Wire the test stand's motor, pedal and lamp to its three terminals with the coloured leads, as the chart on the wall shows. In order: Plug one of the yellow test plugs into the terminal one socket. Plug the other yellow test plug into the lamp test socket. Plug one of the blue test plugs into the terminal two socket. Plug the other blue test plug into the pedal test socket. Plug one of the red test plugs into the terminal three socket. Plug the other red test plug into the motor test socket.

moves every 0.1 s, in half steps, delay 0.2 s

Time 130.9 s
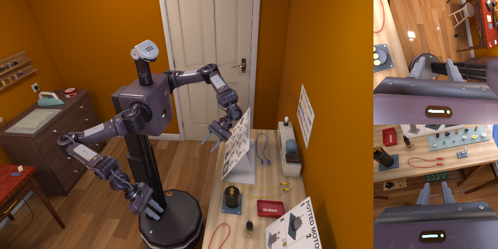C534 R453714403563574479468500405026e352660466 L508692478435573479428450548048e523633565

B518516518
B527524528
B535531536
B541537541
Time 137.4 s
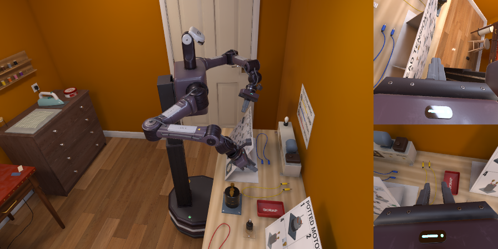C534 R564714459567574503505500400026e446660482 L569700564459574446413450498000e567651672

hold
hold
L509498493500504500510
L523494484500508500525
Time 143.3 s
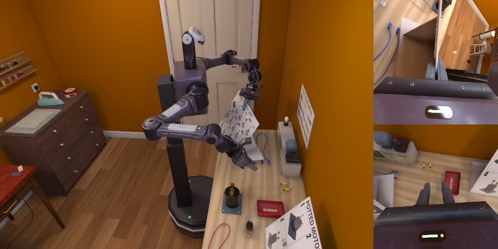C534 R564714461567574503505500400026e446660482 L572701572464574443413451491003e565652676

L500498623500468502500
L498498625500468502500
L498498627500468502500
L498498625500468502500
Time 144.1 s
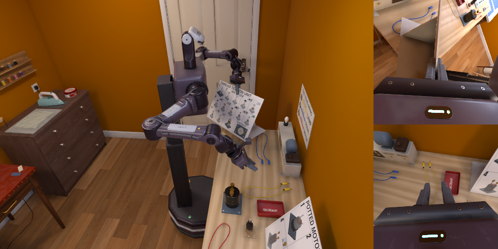C534 R564714460567574503505500400026e446660482 L571701626497574432429451450003e517654717

L498498625500464500500
L498498625500464500500e403490493
L496498625500464500500e416494486
L496498625498462500500e426494481
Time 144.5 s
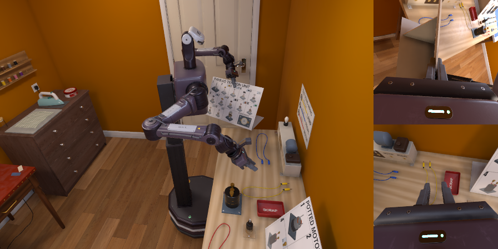C534 R564714460567574503505500400026e446660482 L571701653515574434445451432003e490650719

L494500625498462502500e440492482
L494498625500462502500e450492485
L494498625500462500500e460496484
L493498613500466500500
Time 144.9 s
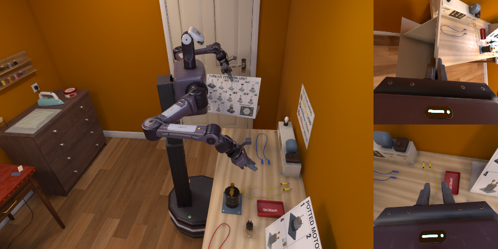C534 R564714460567574503505500400026e447660482 L571701681533573440467450420003e473648715

L493498599500470500500
L497498573500478500500
L498498546500486500500
L498496520
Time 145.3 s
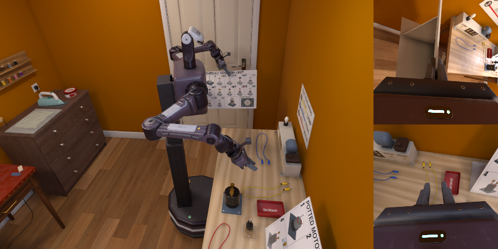C534 R564714461567574503505500400026e447660482 L569701706547574451488450414003e466647713

hold
hold
hold
hold
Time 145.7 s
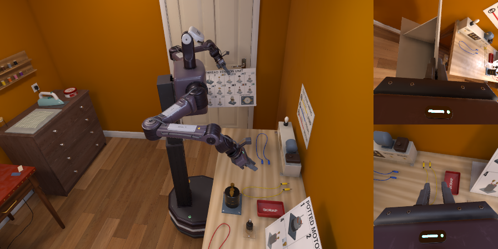C534 R564714460567574503505500400026e447660482 L569701710548574453491451414003e466646712

hold
L500498496
L499498494
hold
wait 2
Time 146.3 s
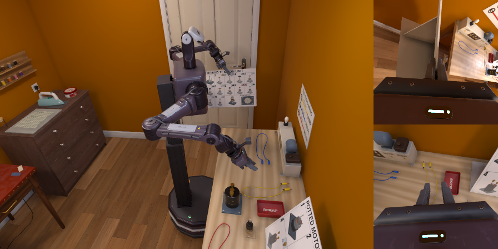C534 R564714460567574503505500400026e447660482 L570701709548574453491450414003e466647712

R511512505500500502500
R523526514501500506500
R542542522499502510500 L500498498498498500500
R555556527499504514500
R566568534500502518500e594498431
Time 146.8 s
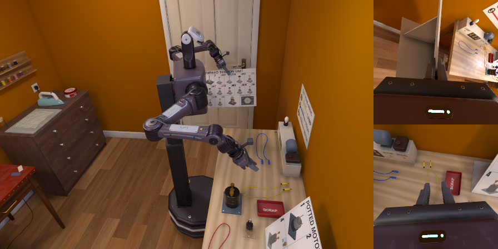C534 R566717462565576503505500400026e449659479 L569701709548574453491450414003e466647712

R572574539500502520500e616502431
R574574541500504520500
R574574541500504518500
R572576541500504518500
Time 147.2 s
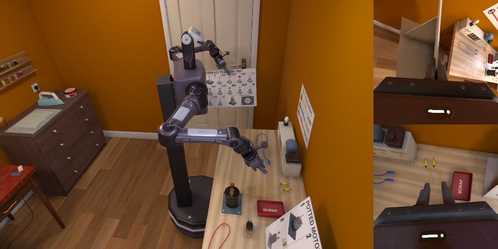C534 R583733471553585502502500400026e477658461 L570701709549574453492450414003e465647712

R570574540500502520500 L496496500
R564566536500502518500
R553554533499502514500
R538538524499502510500
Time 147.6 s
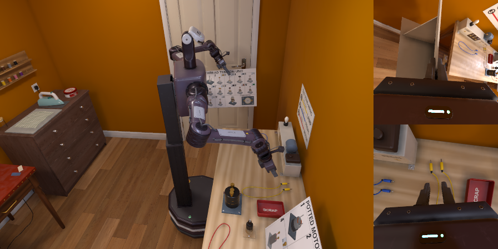C534 R600750480540592500500500400026e511654457 L570701709549574453492450414003e465647712

R523524514499502506500
R509510507
hold
R498498498
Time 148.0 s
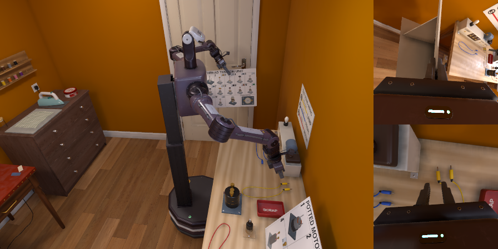C534 R607758484533594499498499400026e524654460 L570701709549574453492450414003e465647712

hold
hold
hold
R504512496500498500500
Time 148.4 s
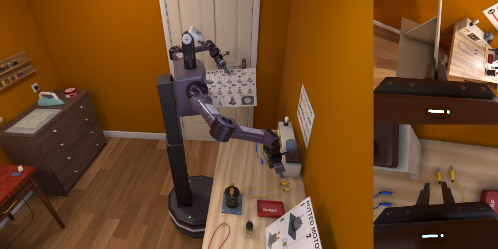C534 R608758485533594499498499400026e525654461 L570701709549574453492450414003e465647712

R507528491
R511542487500498500500
R515546485500496500500
R511540489
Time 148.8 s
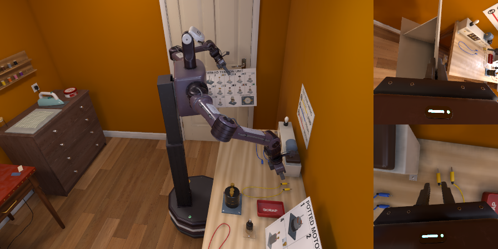C534 R609763484533594499499499400026e529655462 L570701709549574453492450414003e465647712

R506532495
R500526500
R500520498
hold
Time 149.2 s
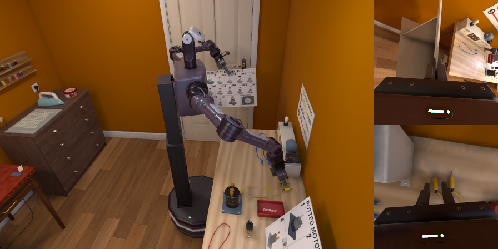C534 R612771482533595500501499400026e533657464 L570701709549574453492450414003e465647712

hold
R498500500500500500474
hold
hold
hold
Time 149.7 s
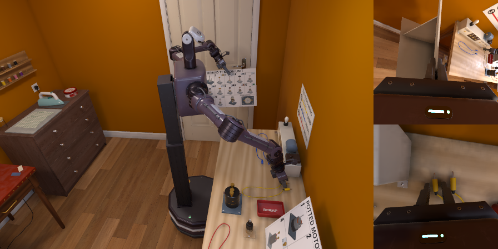C534 R612773482533595500501499400025e535658465 L570701709549574453492450414003e465647712

hold
hold
hold
hold
hold
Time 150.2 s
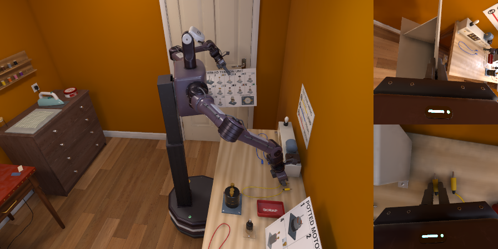C534 R612773482533595500501499400011e535658465 L570701709549574453492450414003e465647712

R498500498
R498500496
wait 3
R498480498
R496458502
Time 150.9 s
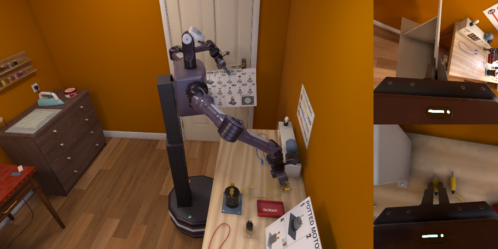C534 R612773482533595500501499400011e535658465 L570701709549574453492450414003e465647712

R490436519502504498500
R478430542502508500500
R471452577500512500500
R470482607498514500500
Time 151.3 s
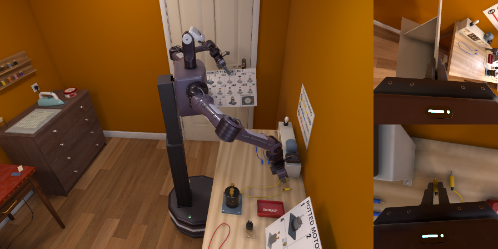C534 R611765483533594500500500400011e530656462 L570701709549574453492450414003e465647712

R478496623500512500500
R488498626500508500500
R494498625500508502500e589504548
R496496625500508502500e596504563
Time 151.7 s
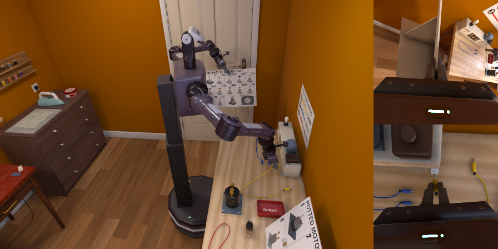C534 R605759505533594497491500400010e533655464 L570701709549574453492450414003e465647712

R498496625500506500500e593508574
R500496625500506500500
R502498624500506500500
R504498624502506500500
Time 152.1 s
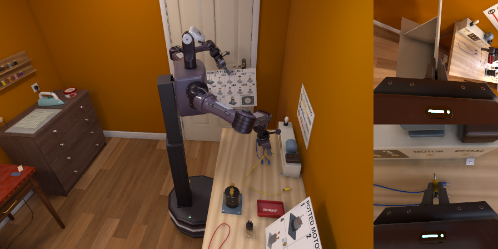C534 R605758537532594494485499401010e558658482 L570701709549574453492450414003e465646712

R504496624502506500500
R507498618500504500500
R517508593500504498500e537512597
R528518562
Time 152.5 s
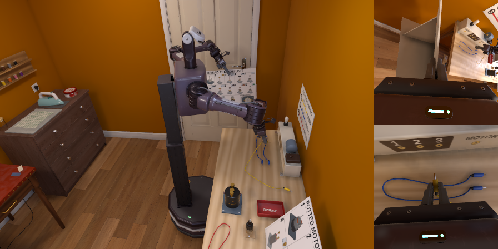C534 R606758561532595494481500402010e569662499 L570701710549574453492450414003e465646712

R533520525
R528520499
R515512493
R504504496
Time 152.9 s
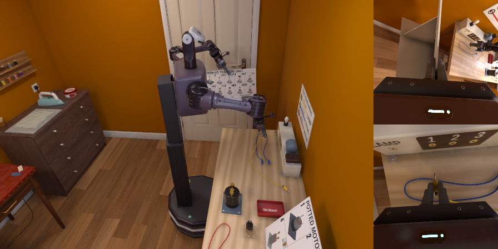C534 R612762576532594492479499402011e574665515 L570701710549574453492450414003e465647712

hold
hold
hold
hold
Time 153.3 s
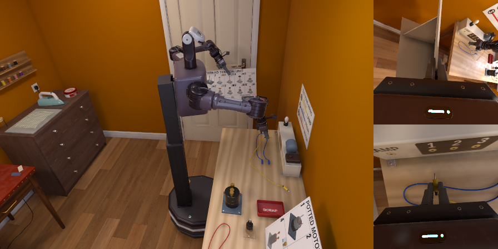C534 R614763576533594493479500402011e574665515 L570701709549574453492450414003e465647712

hold
R498496496
hold
R498498498500502500500
